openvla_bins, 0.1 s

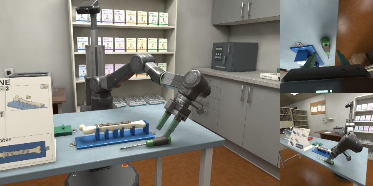R 89 144 838, -55 83 2, 29 21 -93, 66. Base. Camera 1227, 1 -98 -21

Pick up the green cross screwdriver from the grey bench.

128 128 128 128 128 128 154 128 128 128
